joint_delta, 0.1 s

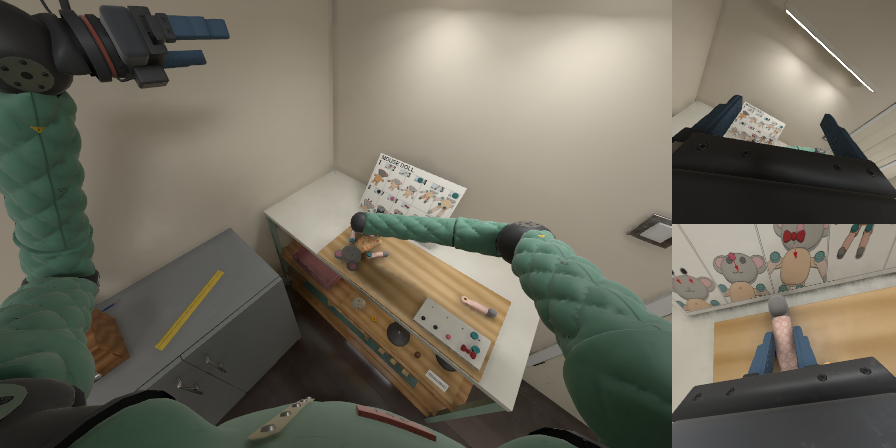R joints 64 25 -98 82 24 -81 -68, 886 -133 828, 55 -42 -72, -60 -80 0, 26. L joints 41 47 4 143 -111 69 46, 579 248 1558, 76 -64 -7, -58 -73 37, 110. Torso joints 858. Base. Camera 145 9 1618, 69 5 -72, 7 -100 0

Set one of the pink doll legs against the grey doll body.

R500500500499501501500519 B500500500
